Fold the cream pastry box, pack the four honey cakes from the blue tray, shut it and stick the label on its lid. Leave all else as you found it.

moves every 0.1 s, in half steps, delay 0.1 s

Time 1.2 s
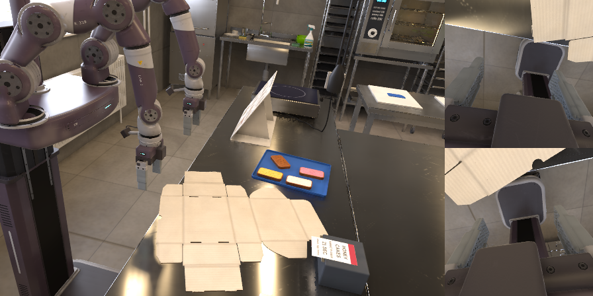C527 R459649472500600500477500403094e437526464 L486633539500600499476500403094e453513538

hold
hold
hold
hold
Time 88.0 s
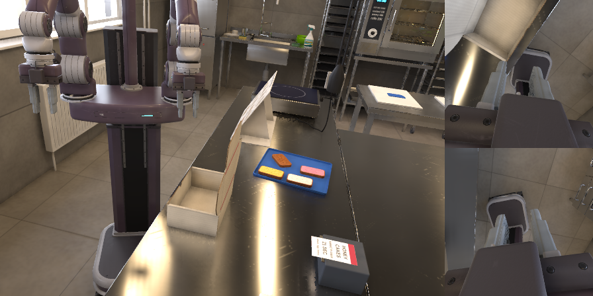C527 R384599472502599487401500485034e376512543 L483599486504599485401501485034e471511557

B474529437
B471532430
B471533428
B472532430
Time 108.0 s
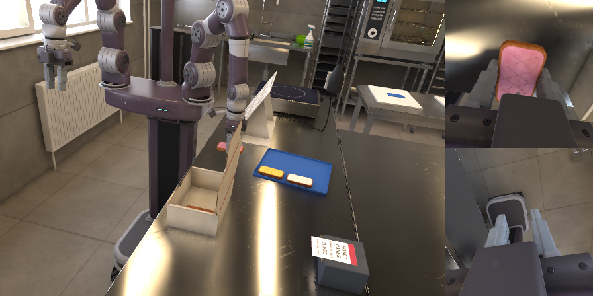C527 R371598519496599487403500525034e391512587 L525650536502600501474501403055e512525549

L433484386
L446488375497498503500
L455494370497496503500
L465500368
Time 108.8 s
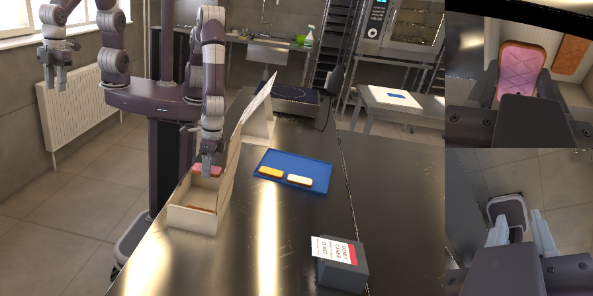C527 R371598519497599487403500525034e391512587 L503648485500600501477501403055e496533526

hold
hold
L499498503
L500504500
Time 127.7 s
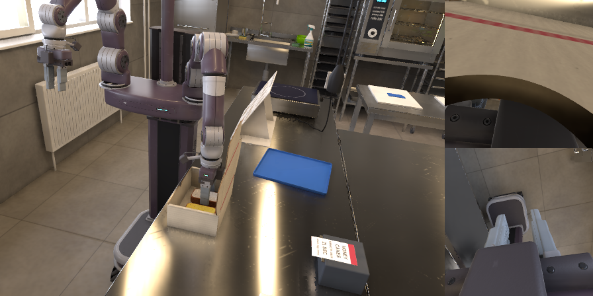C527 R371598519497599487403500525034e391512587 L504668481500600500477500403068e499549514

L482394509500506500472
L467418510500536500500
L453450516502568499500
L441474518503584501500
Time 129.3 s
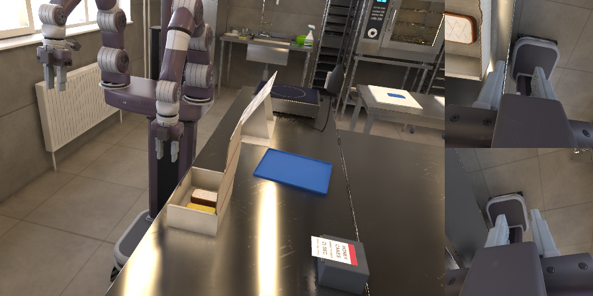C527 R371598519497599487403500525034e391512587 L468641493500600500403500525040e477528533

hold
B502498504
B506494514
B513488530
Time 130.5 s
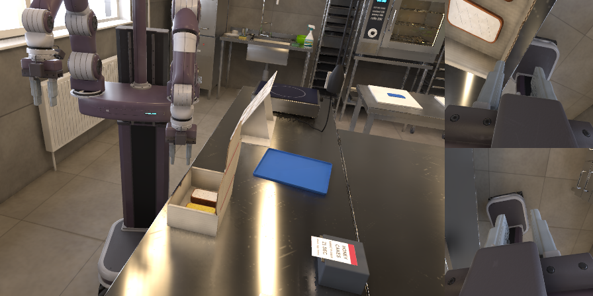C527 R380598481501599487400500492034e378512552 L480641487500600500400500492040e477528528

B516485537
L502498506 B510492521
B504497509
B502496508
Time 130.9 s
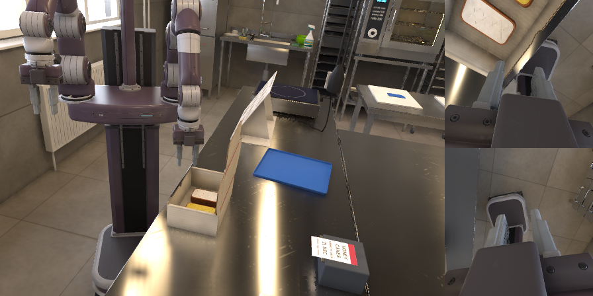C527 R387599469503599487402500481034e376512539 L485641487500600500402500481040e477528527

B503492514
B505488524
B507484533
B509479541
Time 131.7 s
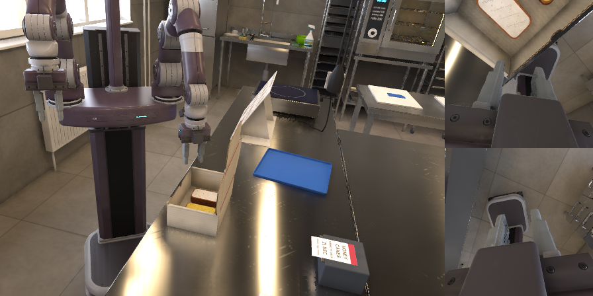C527 R397598457505599487407500463034e373512523 L490641492500600500407500463040e474528530

B517464574
B519462577
B520461581
B520460583
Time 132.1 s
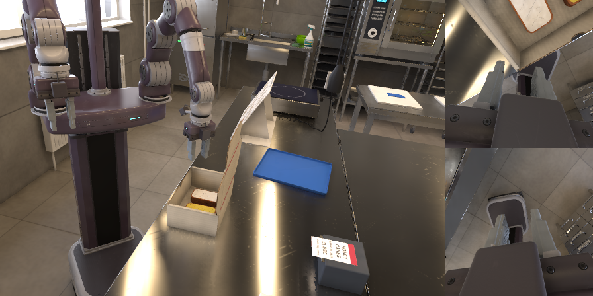C527 R410598445508599489417500444034e373512504 L494641499500600500417500444040e470528533

B520459584
B521459584
B520460584
B520461582
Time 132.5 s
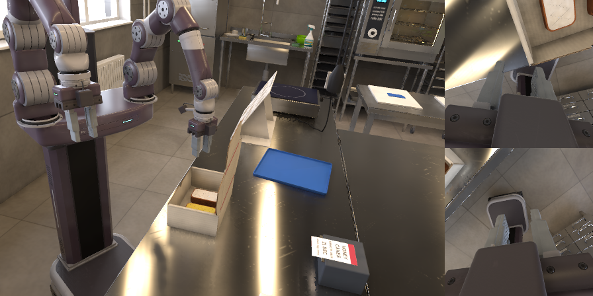C527 R428598434510599491433500426034e377512483 L496641508500600500433500426040e465528534

B519462579
B518464575
B517466571
B515468565
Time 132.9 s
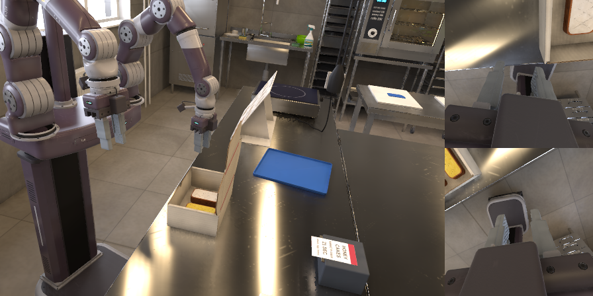C527 R448598429512599494453500412034e387512464 L496641517500600500453500412040e460528535

B513471558
B512475551
B510479544
B508482536
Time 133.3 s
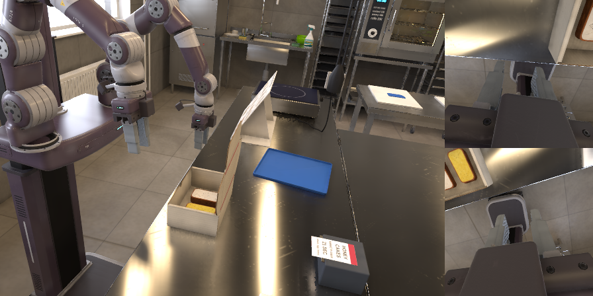C527 R463598428513599496469500405034e396512452 L495641523500600500469500405040e456528535

B506486527
B504491519
B502496510
hold
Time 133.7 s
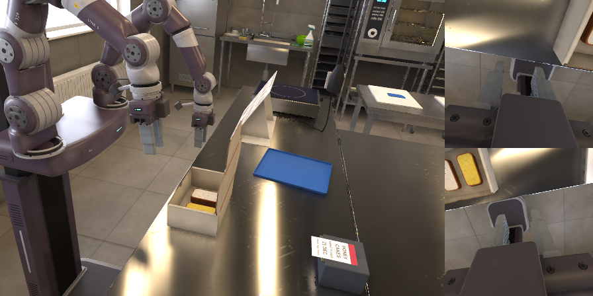C527 R470598428513599497477500403034e402512447 L494641525500600500477500403040e454528534

hold
hold
hold
hold
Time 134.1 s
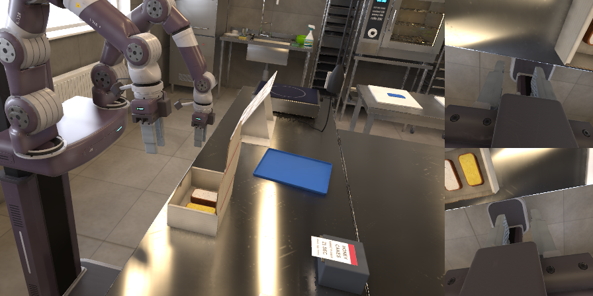C527 R470598429513599497478500403034e402512447 L494641526500600500478500403040e454528534

R497494499 L497494499
R496482501e500484500 L498482501e500484500
R496466501e502466499 L498466501e502468499
R498454501e502456499 L498454501e500456500
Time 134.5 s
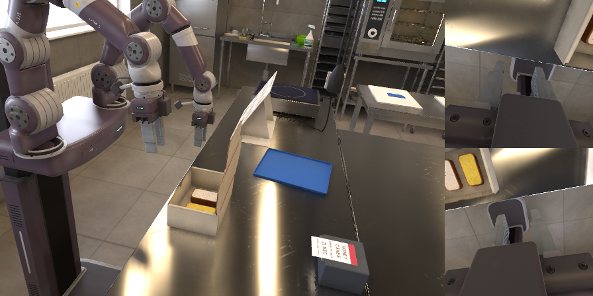C527 R470597429513599497478500403034e402511447 L494640526500600500478500403040e454527534

R498446501e498456501 L498446501e494452502
R498446501e498456501 L498446501e494452502
R498454501e500458500 L498452501e500456500
R498460501e502460499 L498458501e502460499
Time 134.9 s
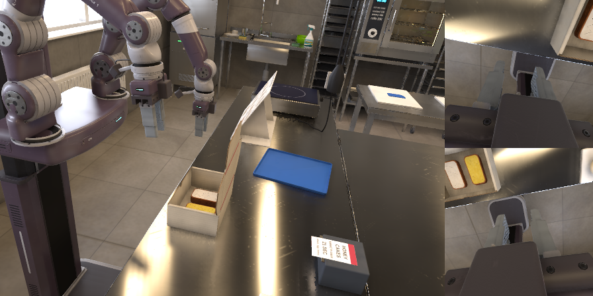C527 R471586429513599497478500403034e402502447 L494629526500600500478500403040e453517534

R498458501e500460500 L498458501e500460500
R498458501e500458500 L498460501e502460499
R496456500e500458500 L496458501e502458499
R496458500e500458500 L496458500e500458500
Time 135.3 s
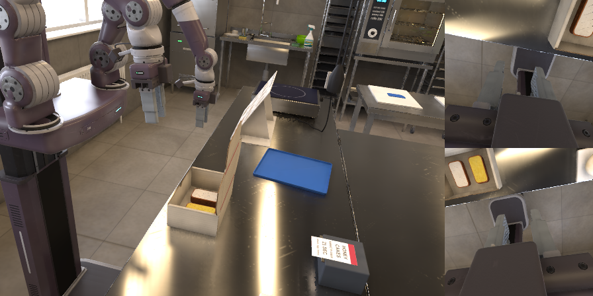C527 R471578429513599497478500403034e402493447 L494621526500600500478500403040e453508534

R498464501e504460499 L497464499e504464499
R498478501e506468498 L498478501e508474499
hold
L498498501
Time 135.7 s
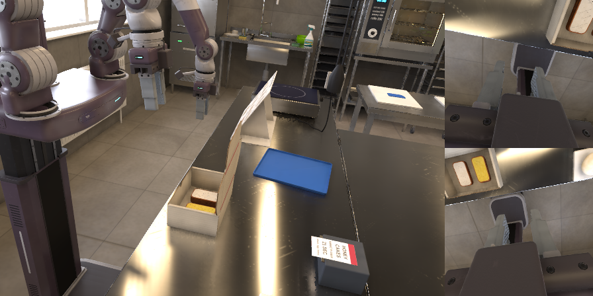C527 R470571429513599497478500403034e402485447 L494614526500600500478500403040e454501534

hold
hold
hold
R512524515498478501466 L503528480
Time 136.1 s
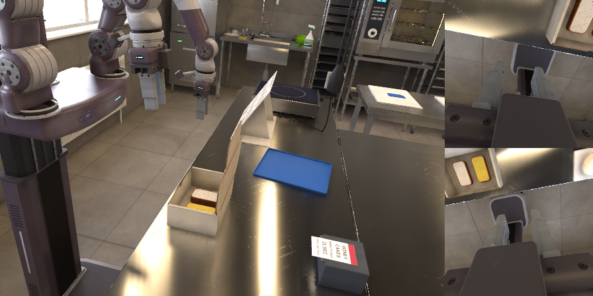C527 R471571429513599497478500403034e402485447 L494614526500600500478500403040e454500534

R529552532497452503500 L509560456
R542576542493434505500 L513584439
R550586547493424505500 L517594432
R551590551493420505500 L516598430
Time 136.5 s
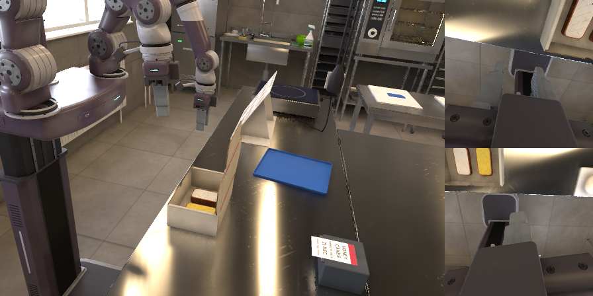C527 R476580434512599498507497400000e411487446 L496625519499600501478500403040e461508528

R548590553495418504500 L512596431
R544590554495418504500 L503586445
R548588553494418502500 L498570460
R554584552492418501500 L497540480
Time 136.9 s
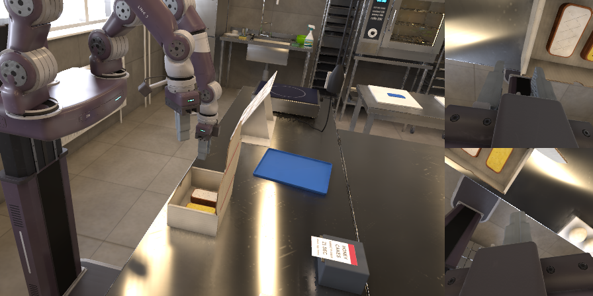C527 R487600445508600499561494421000e430497448 L499645505499600501478501403040e470525517

R560578552493420498500 L497512493
R556562545494432496500
R547546534496446495500
R529522519498470494500
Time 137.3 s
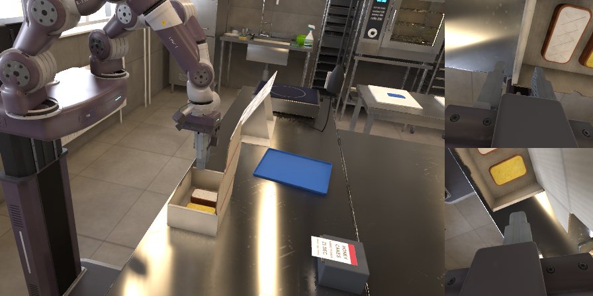C527 R499616455508600498593492465000e445510453 L499650502499600500478500403040e471530514

R509506507499488496500
hold
hold
R510498498 L496538500
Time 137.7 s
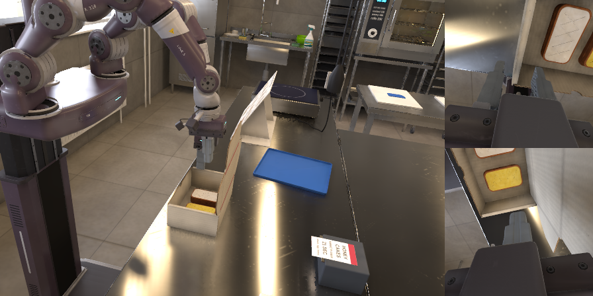C527 R503619457510599498597490479000e448513455 L498650502500600500478500403040e471530515

R521498494 L494572500499498498460
R531498492501500502500 L493556503
R536496493 L496520501500500500500
R531496492501500502500
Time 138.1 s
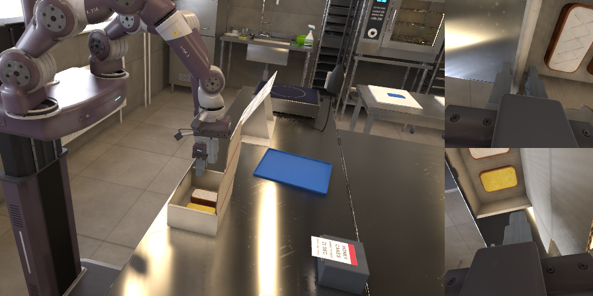C527 R506619456510599498597490478000e450515454 L498659502500600500478500402023e474538513

R523498493
R514512497
R506524498
R500520500499500498500
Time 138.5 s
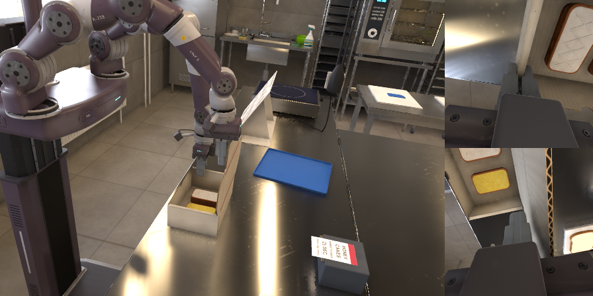C527 R513620455508600498597492478000e453520453 L498660502500600500478500402009e474538513

R496512500498500494500
R497512499496500484500
R503514497493500475500
R503516497491500471500
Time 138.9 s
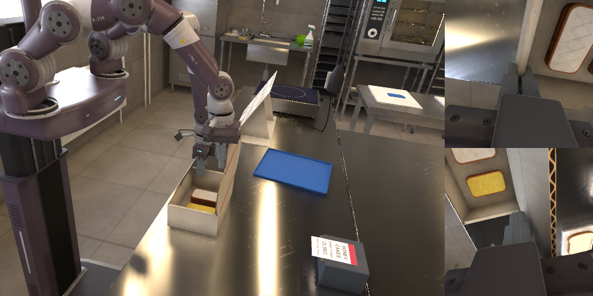C527 R514622455515599497596485478000e453519454 L498660502500600500478500402009e474538513

R499518498494500472500
R484528502
R468540506
R462558506500500511500
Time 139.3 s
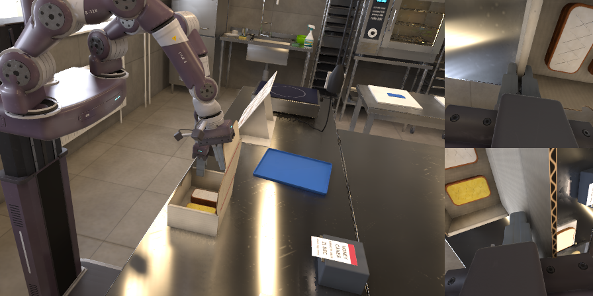C527 R514623455534594493592466479000e449517455 L498660502500600500478500402009e474539513

R468564506501500515500
R484566502502500512500
R501566497503500507500
R519566495
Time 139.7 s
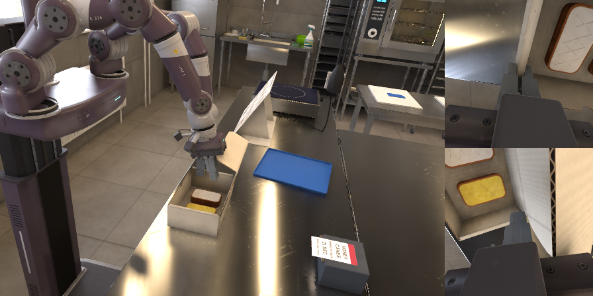C527 R509635456527596494594472479000e453523456 L498660502500600500478500402009e474538513

R529560491
R519538495
R500506500
R471462507501500502500
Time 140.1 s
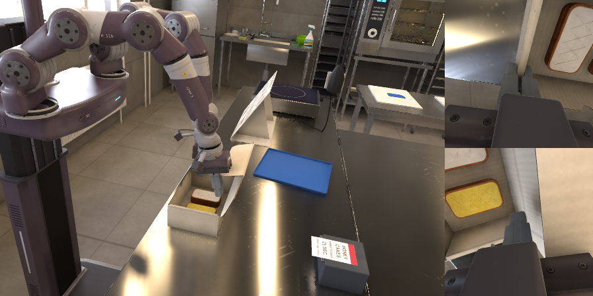C527 R514646455526597495594474479000e459534455 L498660502500600500478500402009e474538513

R445426508500500504500 L496500500500500500521
R428414497502500510500
R419420477503502514520 L498494501
R429446443508518514500 L503460501
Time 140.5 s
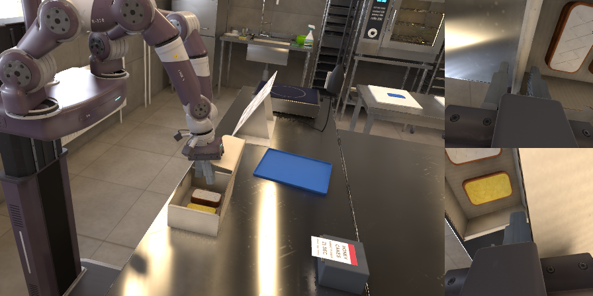C527 R505634455523597495595476479000e452521455 L497660502500600500478500402030e474538513

R445472418510538515500 L509426507500504500490
R474492407515566516500 L533416530497518499500
R496502410516588515500 L560422556494534500500
R510506413519600516500 L576430572492544501500
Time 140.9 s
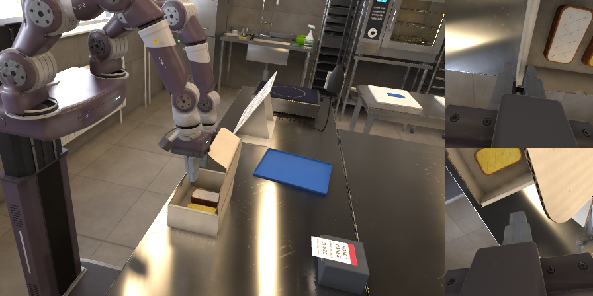C527 R494627440513599498587488453000e447513445 L501648505501600499473499404020e472529517

R518506416519600516500 L583436573490544502500
R534506427518584513500 L592444557487538501500
R555506441518564508500 L597452536487530501500
R568506464516536503500 L591466508487518501500
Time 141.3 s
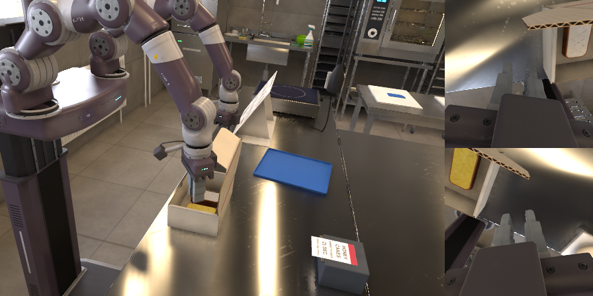C527 R499629423503600508537506407020e451521432 L519635518498600491445492417020e475524531

R569508485513512499500 L577480488488506502500
R544504496507502497500 L544492487492500501500
R515500501 L513496495
hold
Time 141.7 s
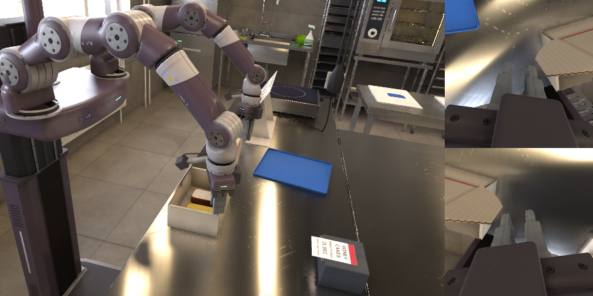C527 R511630418503599517521516404020e456532426 L534630518496599484439485422020e481532534

hold
hold
hold
R502500499 L502502499
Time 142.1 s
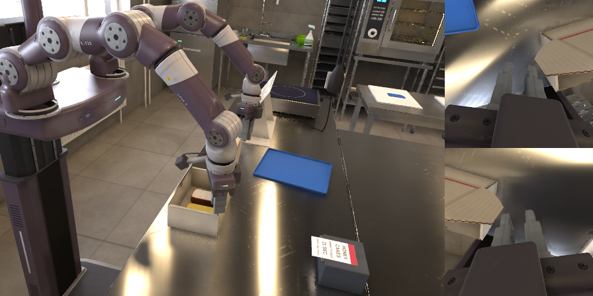C527 R512630418504598517521516404020e456532426 L534629518496598483439484422020e481532534

R502500499 L503502501
hold
R496498501
hold
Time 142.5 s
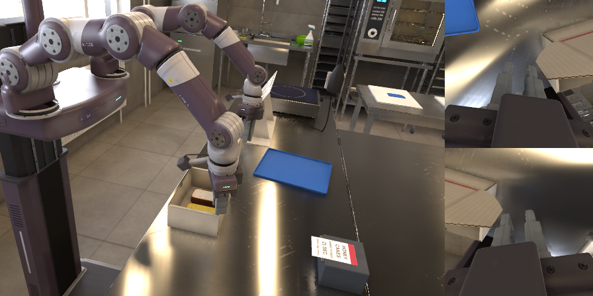C527 R512630418504598517522516404020e457533426 L535630518496598483439484422020e481533534

hold
R504498511 L499498487
R508498522 L499498475
R500498523 L490498478
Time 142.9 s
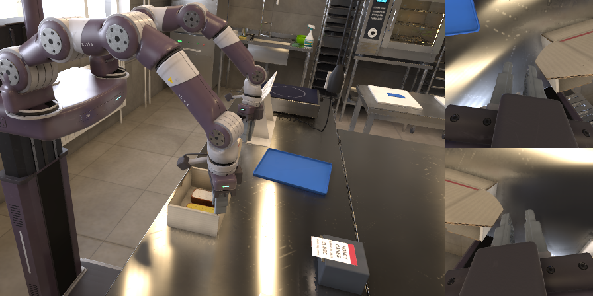C527 R513630418504598517522516404020e457533427 L535630517496598483439484422020e481533534

R486498518 L479498491
R473496514502500499500 L470496499498500501500
R466496517504500499500 L461496500496500501500
R462496523506500500500 L453498494494500502500
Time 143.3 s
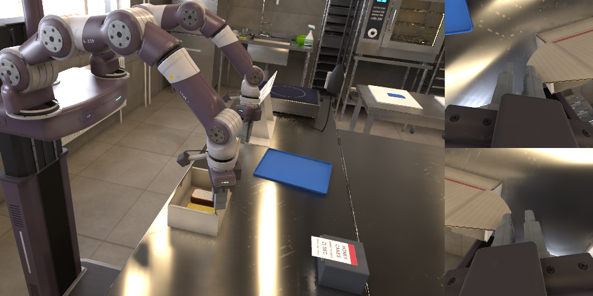C527 R511630422504598517521516404019e456530428 L532630514496598483439484422018e480531532

R459498533506500500500 L448498488494500502500
R461498545506500500500 L448498475494500502500
R466498551506500500500 L449498468494500502500
R476500554506500500500 L455498461493500503500
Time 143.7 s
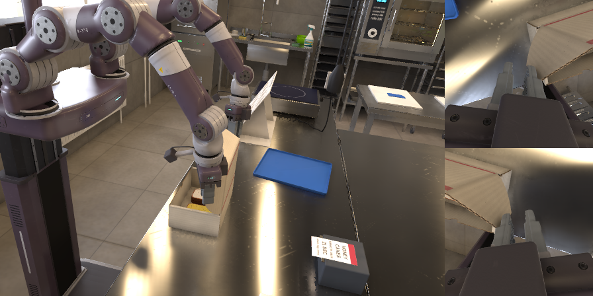C527 R504630427505598519522518404019e453525430 L524630513496598481439482423019e476525532

R486500552506492498500 L465500458494506500500
R502500544499460492500 L483502460497540493500
R513502534492424486500 L499502464502576482500
R517506521485406484500 L505506474507594480500
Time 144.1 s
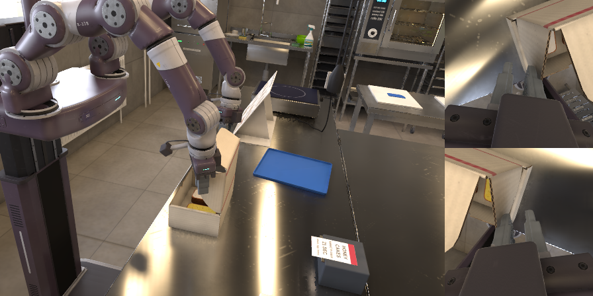C527 R501630438505597522534519408020e452523436 L516630504495597478430481431019e473523528

R511510513481406488500 L504510483512594481500
R500516511478418493500 L496518491516582485500
R489524511477434496500 L487524494519566488500
R476528509484462497500 L475528501514538492500
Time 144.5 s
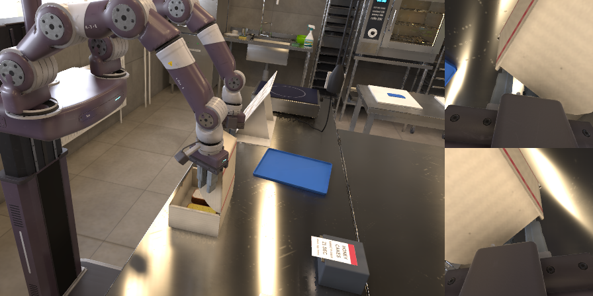C527 R503632442502599513581506442020e455525441 L517632500497599487402494482020e473525522

R467528508491488499500 L463528505507512495500
R459526509 L459526509503500497500
R457524510498500501500 L455524511502500499500
R452526509500496500500 L453526511500504500500
